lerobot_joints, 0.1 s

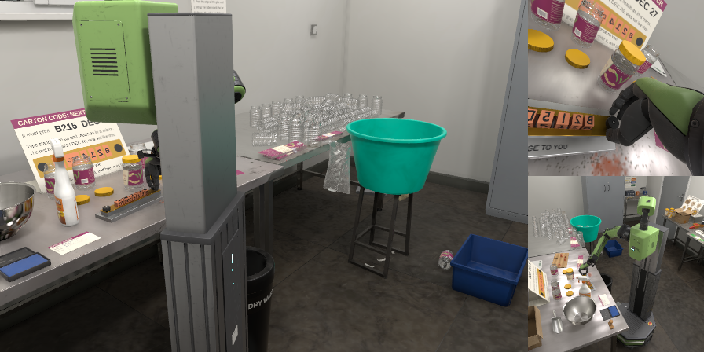R joints -42 58 102 -45 91, 280 -504 49, 2 -3 -100, 69 -72 4, 25, tips 14 26 124, 24 66 125, 5 66 125, -10 43 55. Torso joints 790. Base. Camera -456 881 614, 22 -92 -33, -97 -23 -1
{"j1.pos": -41.5, "j2.pos": 57.5, "j3.pos": 101.6, "j4.pos": -44.7, "j5.pos": 91.4, "grip.pos": 26, "thumb_x.pos": 14.5, "thumb_y.pos": 26.4, "thumb_z.pos": 123.8, "index_x.pos": 24.2, "index_y.pos": 66.3, "index_z.pos": 125.4, "middle_x.pos": 5.4, "middle_y.pos": 66.0, "middle_z.pos": 125.0, "ring_x.pos": -10.4, "ring_y.pos": 43.0, "ring_z.pos": 55.4, "t1.pos": 789.9, "forward.pos": 0.0, "left.pos": 0.0, "turn_left.pos": 0.0}

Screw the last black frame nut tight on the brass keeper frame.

{"j1.pos": -47.1, "j2.pos": 63.9, "j3.pos": 96.0, "j4.pos": -20.8, "j5.pos": 76.7, "grip.pos": 26, "thumb_x.pos": 14.0, "thumb_y.pos": 26.5, "thumb_z.pos": 123.5, "index_x.pos": 24.2, "index_y.pos": 66.9, "index_z.pos": 125.3, "middle_x.pos": 5.4, "middle_y.pos": 65.9, "middle_z.pos": 125.0, "ring_x.pos": -10.4, "ring_y.pos": 40.5, "ring_z.pos": 60.4, "t1.pos": 789.8, "forward.pos": 0.0, "left.pos": 0.0, "turn_left.pos": 0.0}
